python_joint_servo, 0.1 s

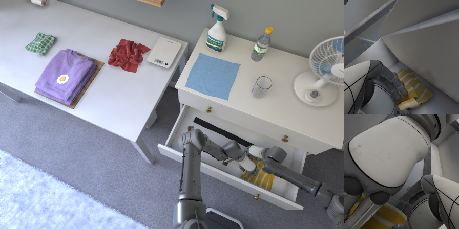R joints 62 25 -91 81 65 -38 -2, 626 6 26, -1 -19 -98, 23 96 -19, 26, tips 15 29 134, 24 71 135, 7 72 135, -11 71 131. L joints 68 34 -122 80 14 26 38, 528 9 25, -5 -22 -97, 23 95 -23, 26, tips 15 -29 134, 25 -71 135, 7 -72 135, -11 -71 132. Torso joints 623. Base. Camera 189 276 1413, 34 20 -92, 41 -91 -5
right.servo_j([1.085, 0.440, -1.594, 1.414, 1.136, -0.668, -0.035])
right.gripper.move(0.026)
right.move_thumb(0.015, 0.029, 0.134)
right.move_index(0.024, 0.071, 0.135)
right.move_middle(0.007, 0.072, 0.135)
right.move_ring(-0.011, 0.071, 0.131)
left.servo_j([1.187, 0.586, -2.127, 1.399, 0.247, 0.447, 0.669])
left.gripper.move(0.026)
left.move_thumb(0.015, -0.029, 0.134)
left.move_index(0.025, -0.071, 0.135)
left.move_middle(0.007, -0.072, 0.135)
left.move_ring(-0.011, -0.071, 0.132)
torso.move(0.623)
base.move(0.000, 0.000, 0.000)

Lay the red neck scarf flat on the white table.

right.servo_j([1.087, 0.436, -1.593, 1.414, 1.130, -0.671, -0.026])
right.gripper.move(0.025)
right.move_thumb(0.016, 0.030, 0.134)
right.move_index(0.025, 0.071, 0.135)
right.move_middle(0.006, 0.072, 0.135)
left.servo_j([1.192, 0.590, -2.134, 1.403, 0.259, 0.450, 0.656])
left.gripper.move(0.024)
left.move_thumb(0.016, -0.030, 0.135)
left.move_index(0.025, -0.070, 0.136)
left.move_middle(0.007, -0.071, 0.135)
left.move_ring(-0.011, -0.072, 0.132)
